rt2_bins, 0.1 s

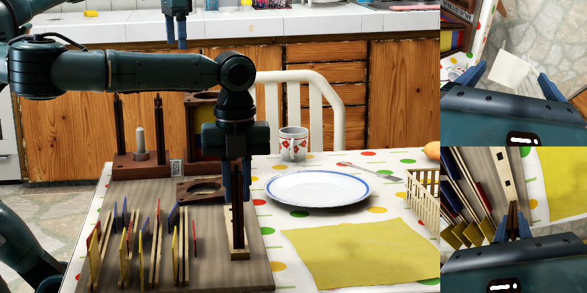R 587 -393 124, 0 -1 -100, 100 -5 0, 19. L 487 371 279, 1 0 -100, -26 97 0, 110. Base. Camera 515 -1469 532, 4 96 -29, 100 -5 -3

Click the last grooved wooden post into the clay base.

0 128 128 132 128 128 128 254 128 128 128 128 128 128 0 128 128 128
